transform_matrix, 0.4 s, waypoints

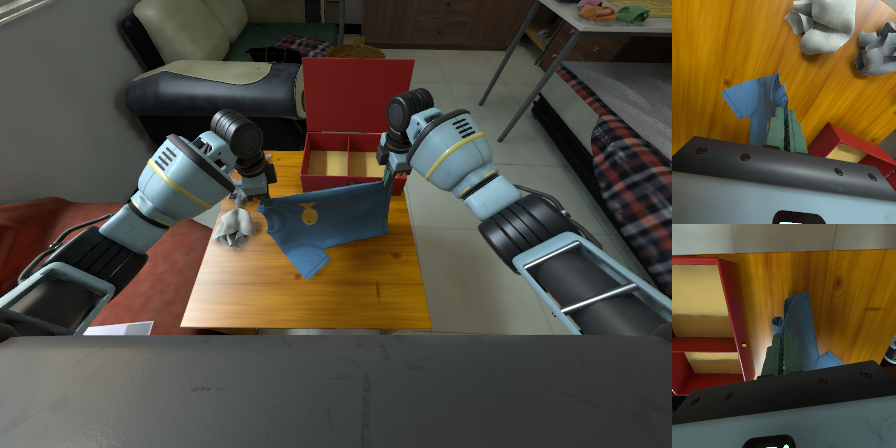R 649 -146 741, 0 2 -100, -98 -20 -1, 3. L 579 186 739, 1 0 -100, 98 20 1, 4. Base. Head 0 58. Camera 207 0 1217, 53 0 -85, 0 -100 0
right matrix: 0.199 -0.980 0.004 0.649 -0.980 -0.199 0.022 -0.146 -0.021 -0.008 -1.000 0.741; gripper: 0.003
left matrix: -0.195 0.981 0.013 0.579 0.981 0.195 0.000 0.186 -0.003 0.013 -1.000 0.739; gripper: 0.004
base: 0.000 0.000 0.000
head: -0.001 1.014

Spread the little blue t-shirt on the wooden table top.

right matrix: 0.199 -0.980 0.005 0.648 -0.980 -0.199 0.021 -0.146 -0.019 -0.009 -1.000 0.741; gripper: 0.001
left matrix: -0.195 0.981 0.004 0.578 0.981 0.195 0.000 0.186 -0.001 0.004 -1.000 0.739; gripper: 0.001
